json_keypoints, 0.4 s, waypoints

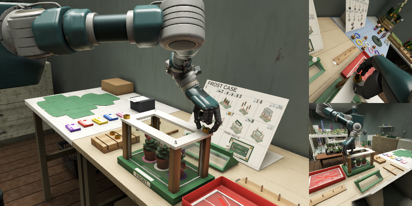R 531 -313 215, 0 -1 -100, 24 -97 0, 31, tips 15 24 124, 24 70 125, 6 70 125, -10 41 65, -21 39 59. Base. Camera -139 -849 565, 61 73 -30, 77 -64 1
{"arm": {"points": [531.6, -312.7, 334.9, 525.2, -288.6, 214.8, 537.6, -338.1, 215.0], "thumb": [14.6, 23.7, 124.2], "index": [24.1, 69.8, 125.2], "middle": [5.8, 69.6, 125.3], "ring": [-9.8, 41.1, 65.1], "little": [-21.4, 39.2, 59.2]}, "base": [0.0, 0.0, 0.000]}

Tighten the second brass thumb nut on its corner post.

{"arm": {"points": [530.8, -313.6, 334.8, 508.3, -304.1, 214.6, 554.5, -324.2, 214.9], "thumb": [14.6, 24.8, 124.2], "index": [23.6, 69.5, 125.1], "middle": [5.8, 69.3, 125.0], "ring": [-9.8, 40.1, 65.8], "little": [-20.8, 39.4, 58.9]}, "base": [-0.7, 0.3, 0.000]}
